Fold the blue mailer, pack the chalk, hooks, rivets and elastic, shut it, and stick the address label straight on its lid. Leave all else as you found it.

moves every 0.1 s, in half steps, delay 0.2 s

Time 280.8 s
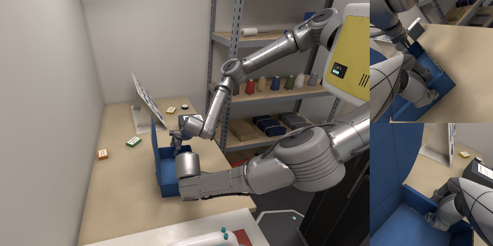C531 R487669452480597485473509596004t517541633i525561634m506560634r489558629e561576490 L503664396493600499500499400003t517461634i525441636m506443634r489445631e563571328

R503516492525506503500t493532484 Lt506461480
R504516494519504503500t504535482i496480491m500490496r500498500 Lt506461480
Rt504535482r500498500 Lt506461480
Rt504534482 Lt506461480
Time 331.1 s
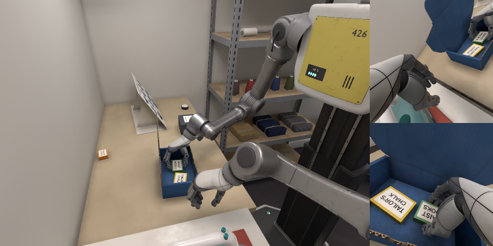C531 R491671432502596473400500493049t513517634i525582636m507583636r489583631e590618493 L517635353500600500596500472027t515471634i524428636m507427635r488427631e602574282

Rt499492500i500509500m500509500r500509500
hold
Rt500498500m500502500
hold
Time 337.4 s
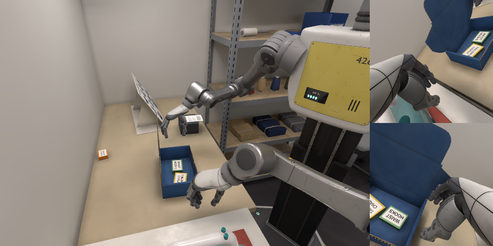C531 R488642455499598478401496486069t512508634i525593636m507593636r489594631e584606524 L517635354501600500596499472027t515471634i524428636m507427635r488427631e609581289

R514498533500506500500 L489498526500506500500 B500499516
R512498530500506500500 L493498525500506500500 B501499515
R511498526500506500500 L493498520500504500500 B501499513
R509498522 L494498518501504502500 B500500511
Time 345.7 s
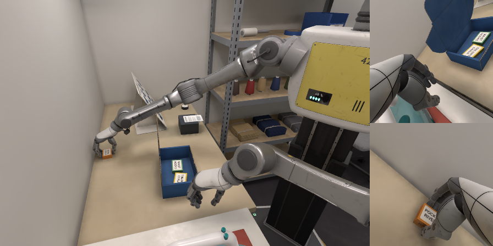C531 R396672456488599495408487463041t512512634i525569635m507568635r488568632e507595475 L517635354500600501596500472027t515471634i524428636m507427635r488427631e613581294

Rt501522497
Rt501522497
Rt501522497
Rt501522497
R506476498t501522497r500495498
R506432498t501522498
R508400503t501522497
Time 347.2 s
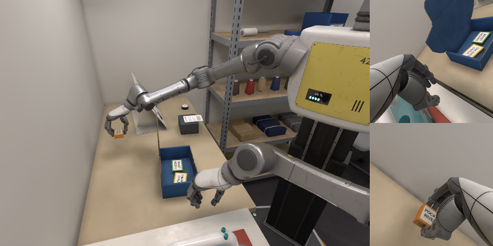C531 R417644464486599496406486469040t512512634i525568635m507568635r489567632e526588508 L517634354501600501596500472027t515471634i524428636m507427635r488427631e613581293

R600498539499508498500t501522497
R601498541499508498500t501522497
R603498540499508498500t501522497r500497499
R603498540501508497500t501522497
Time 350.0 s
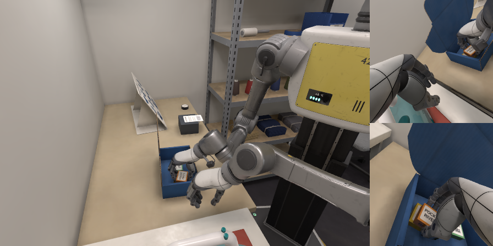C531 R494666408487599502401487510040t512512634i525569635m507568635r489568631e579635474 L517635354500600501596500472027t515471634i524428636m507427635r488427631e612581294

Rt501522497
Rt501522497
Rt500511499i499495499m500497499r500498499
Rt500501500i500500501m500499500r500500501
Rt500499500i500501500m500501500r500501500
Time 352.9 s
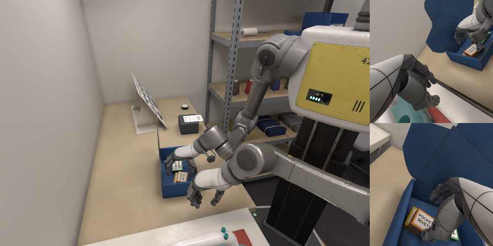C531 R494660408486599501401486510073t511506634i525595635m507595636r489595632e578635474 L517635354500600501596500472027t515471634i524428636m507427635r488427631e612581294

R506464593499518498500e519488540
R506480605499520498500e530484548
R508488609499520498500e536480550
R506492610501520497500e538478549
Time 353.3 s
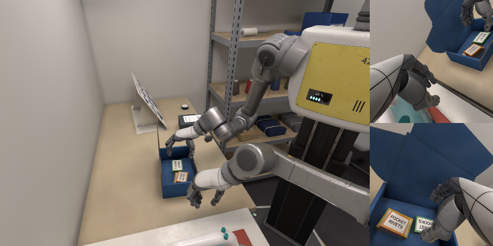C531 R495646425487599501403487522073t511506634i525595635m507595636r489596632e579633479 L517635354500600501596500472027t515471634i524428636m507427635r488427631e612581294

R506494610501522497500e537476548
R508496609500522500500e538476545
R507496607500520500500e539474542
R505496608499520498500e536474539
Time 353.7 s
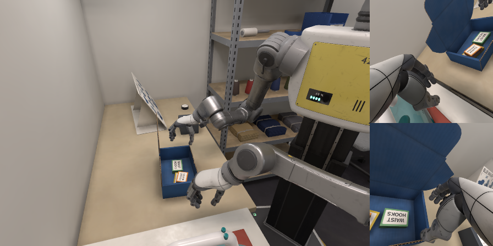C531 R496645450490599502408490537073t511506634i525595635m507595636r489596632e588628491 L517635354500600501596500472027t515471634i524428636m507427635r488427631e612580294

R506498610499522498500e532472536
R508498609500522500500
R507498607500520500500
R505498608501520497500
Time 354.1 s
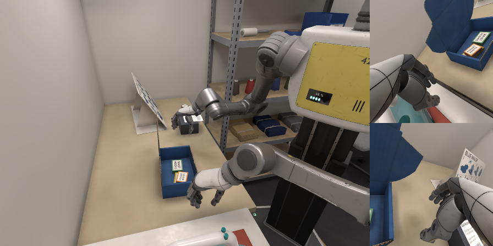C531 R497645474491600502414492551073t511506634i525595635m507595636r489596632e597622500 L517635354500600501596500472027t515471634i524428636m507427635r488427631e612581294

R506496610502522499500e518474529
R506498610500522500500e518472527
R505498608499520498500e514476524
R507498607499520498500e507478523
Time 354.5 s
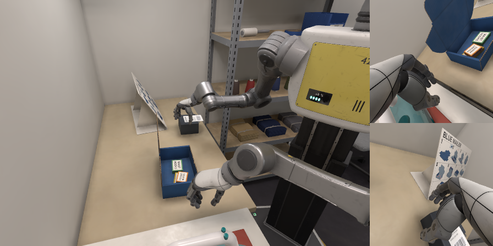C531 R498645498493600502423493564073t511506634i525595635m507595636r489596632e603616507 L517635354500600501596500472027t515471634i524428636m507427635r488427631e612581294

R508498609500522500500e505478524
R505496608502522499500
R505496608502520499500
R505498608500520500500
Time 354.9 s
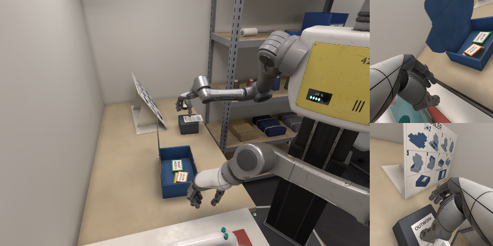C531 R499645523495600502435496575073t511506634i525595635m507595636r489596632e606610513 L517635354500600501596500472027t515471634i524428636m507427635r488427631e612581294

R508498609499520498500
R508498609501520497500
R506500610502522499500e479480522
R505500608500522500500
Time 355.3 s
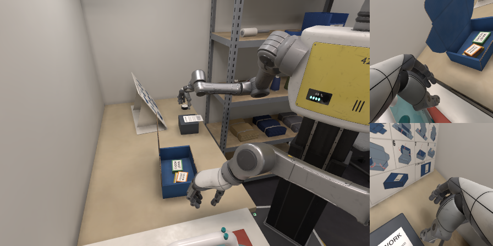C531 R500645544497600501445497584073t511506634i525595635m507595636r489596632e604606517 L517635354500600501596500472027t515471634i524428636m507427635r488427631e612581294

R505500608500520500500
R505502608501520497500
R505504608501520497500
R505508606502520499500
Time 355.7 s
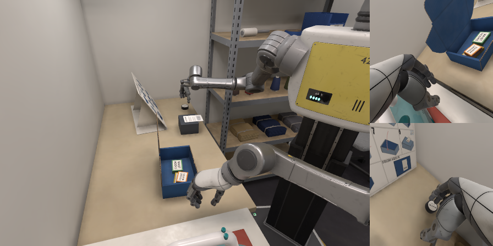C531 R501645571498600500461499592073t511506634i525595635m507595636r489596632e599601522 L517635354500600501596500472027t515471634i524428636m507427635r488427631e613581294

R506514605502520499500
R506538582502516499500
R504574542502508499500e459514489
R503574512e474522485
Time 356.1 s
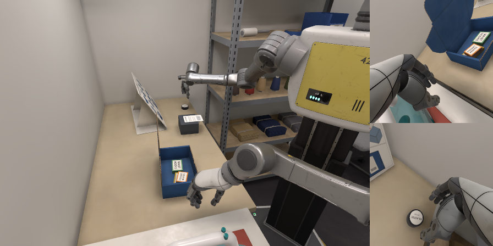C531 R502648594500600499475501597073t511507634i525595635m507595636r489596632e588597526 L517635354500600501596500472027t515471634i524428636m507427635r488427631e613581294

R502536499e487514490
R503508497
hold
R502500499
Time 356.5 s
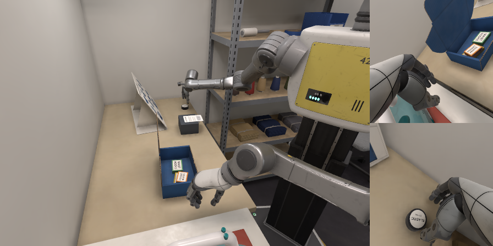C531 R502660598500600499477501597073t511507634i525595635m507595636r489596632e583599525 L517635354500600501596500472027t515471634i524428636m507427635r488427631e613581293

R494502496
R481508486
R481526484503502501500
R491550493
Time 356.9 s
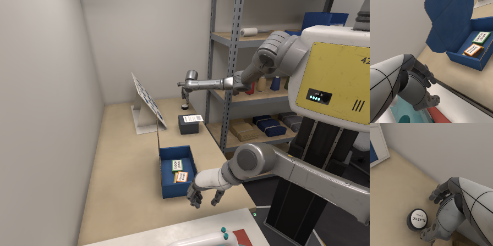C531 R501661597500600500477500597073t511507634i525595635m507595636r489596632e582600524 L517635354500600501596500472027t515471634i524428636m507427635r488427631e613581294

R499556498500500500500
R503542501
R504524500
hold
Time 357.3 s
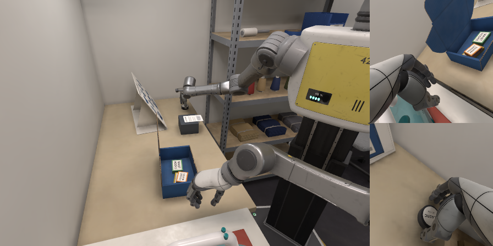C531 R498670595500600500478500597073t511507634i525595635m507595636r489596632e577604521 L517635354500600501596500472027t515471634i524428636m507427635r488427631e613581294

hold
hold
hold
hold
hold
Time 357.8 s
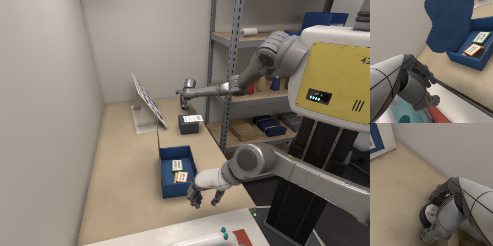C531 R498673595500600500478500597073t511507634i525595635m507595636r489596632e576605520 L517635354500600501596500472027t515471634i524428636m507427635r488427631e613581294

R503498501
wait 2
R502498499t500502500i500499500m500498500r500499500
Rt501505500i500495500m500495500r500495500
hold
Rt501505500i500495500m500495500r500495500
Rt501504500i500495500m500495500r500495500
Rt501504500i500495500m500495500r500495500
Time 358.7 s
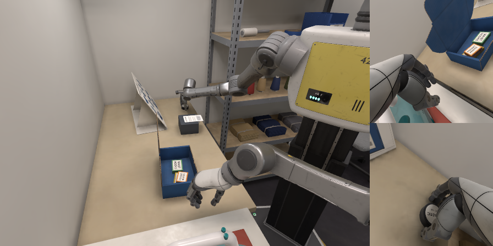C531 R498673595500600500478500597065t512510634i525591635m507591636r489592632e576605520 L517635354500600501596500472027t515471634i524428636m507427635r488427631e613581294

Rt501504500i500495500m500495500r500495500
Rt501504500i500495500m500494500r500495500
Rt501504500i500495500m500498500r500495500
Rt500499500i500495500m500500499r500495500
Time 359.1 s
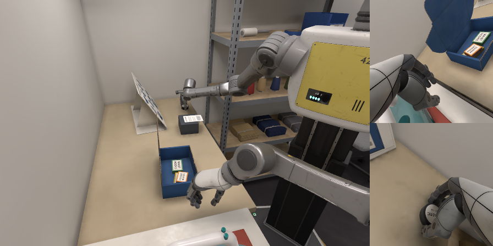C531 R498673595500600500478500597054t513515634i525585635m507585636r489585632e576605520 L517635354500600501596500472027t515471634i524428636m507427635r488427631e613581294

Ri500495500r500495500
Rt500501500i500499500m500499500r500496500
Rt501509500i500498500m500497500
Rt501516498i500495499m500496499
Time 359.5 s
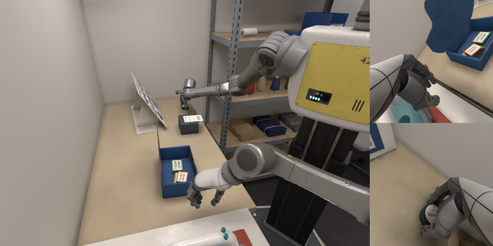C531 R498673595500600500478500597051t513514634i525579636m507584635r489579632e576605520 L517635354500600501596500472027t515471634i524428636m507427635r488427631e613581294

Rt501520497i499492498m500495499r500497499
Rt501518497i499491498m500494499r500496499
Rt501518497i499490498m500492499
Rt501518497
Rt501518497
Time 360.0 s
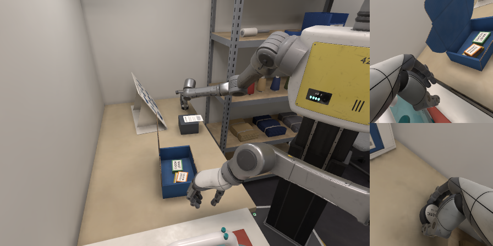C531 R498673596500600500478500597047t513517634i525578635m507583636r489577632e576605520 L517635354500600501596500472027t515471634i524428636m507427635r488427631e613581294

Rt501519497
R502492499t501519497
R502454499t501519497
R502412499t501519497
R504394494500498500500t501519497
R502400480500496500500t501519497e532468526
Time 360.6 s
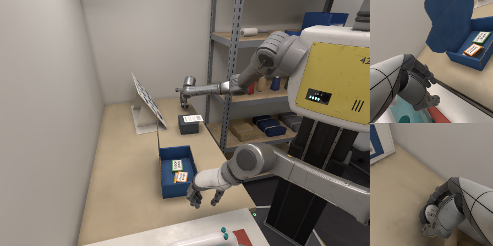C531 R498667595500600501478499597047t513517634i525578635m507583636r489577632e577604521 L517635354501600501596500472027t515471634i524428636m507427635r488427631e613581294

R500426446498490501500t501519497
R497454415497484499500t501519497
R498474399499480498500t501519497
R498484395499480498500t501519497
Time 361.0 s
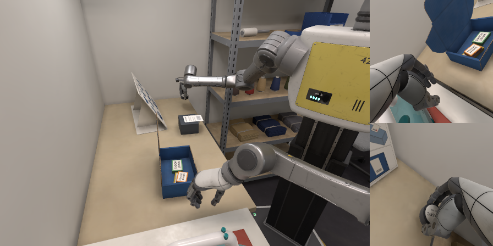C531 R498648587499600501472499596047t513517634i525578635m507583636r489577632e586598525 L517635354501600501596500472027t515471634i524428636m507427635r488427631e613581294

R497492393497480499500t501519497
R497494393497480499500t501519497e525514488
R497496393497480499500t501519497e521512489
R497496393497480499500t501519497e515514485
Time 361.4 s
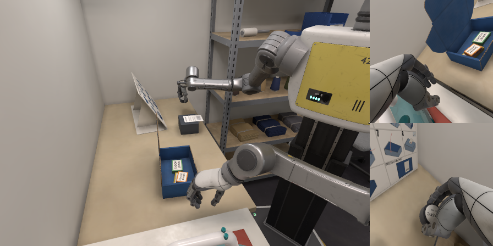C531 R496645564500600502458498591047t513517634i525578635m507583636r489577632e594602522 L517635354501600501596500472027t515471634i524428636m507427635r488427631e613581294

R497498393496480500500t501519497e510516483
R497500393497478499500t501519497e506518482
R499500392497478499500t501519497e502518484
R497498393498480501500t501519497e498518484
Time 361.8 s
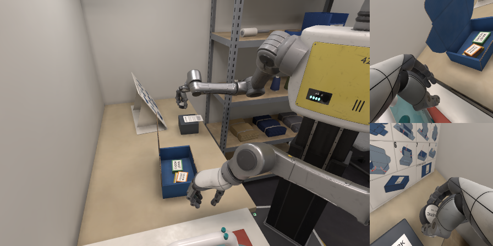C531 R495645541500600501445499584047t513517634i525578635m507583636r489577632e598606519 L517635354501600501596500472027t515471634i524428636m507427635r488427631e612580294

R497500393498480501500t501519497
R496500391497480499500t501519497
R496498391497480499500t501519497
R497498393497480499500t501519497
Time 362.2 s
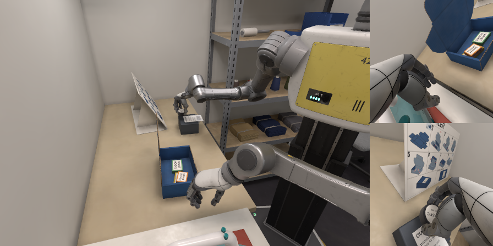C531 R494645517499600501433498574047t513517634i525578635m507583636r489577632e599610514 L517635354501600501596500472027t515471634i524428636m507427635r488427631e612581294

R499500392497480499500t501519497e473518483
R496500391497478499500t501519497
R497498393500480500500t501519497
R498498395500480500500t501519497
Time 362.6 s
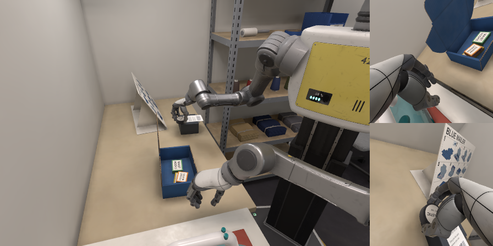C531 R493645493499600501423499563047t513517634i525578635m507583636r489577632e594615510 L517635354501600501596500472027t515471634i524428636m507427635r488427631e612581294

R497498393497480499500t501519497
R497500393497480499500t501519497e453524470
R497502393498480501500t501519497e452522468
R496502396498480501500t501519497
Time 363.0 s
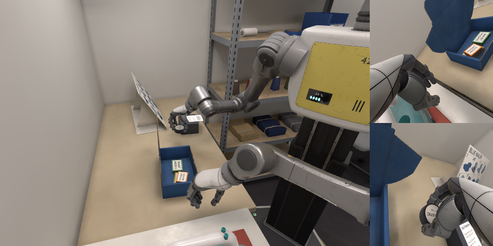C531 R492645470499600501414499551047t513517634i525578635m507583636r489577632e587621503 L517635354501600501596500472027t515471634i524428636m507427635r488427631e612581294

R496504396499480498500t501519497
R499510397499480498500t501519497
R499522403497480499500t501519497
R499540418498484501500t500519497e479514465
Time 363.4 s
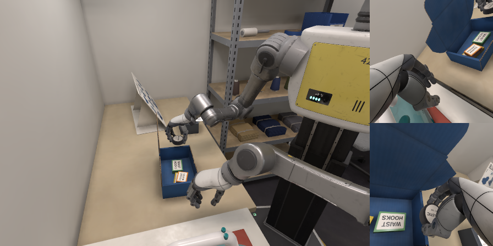C531 R491646446499600501407499537047t513517634i525578635m507583636r489577632e576626495 L517635354500600501596500472027t515471634i524428636m507427635r488427631e612581294

R500568452498490501500t500519497m500493498e504508483
R502588484t500519497e524504496
R505574502t500519497
R504546505t500519497
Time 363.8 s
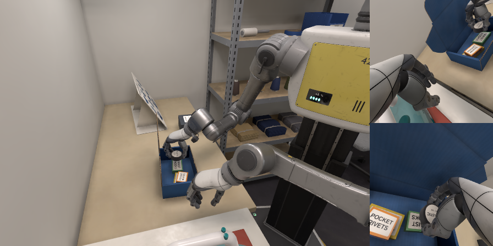C531 R490658432500600501404499528047t513517634i525578635m507583635r489577632e573629487 L517635354500600501596500472027t515471634i524428636m507427635r488427631e612581294

R503522503t500519497
Rt500519497
Rt500519497
Rt500519497
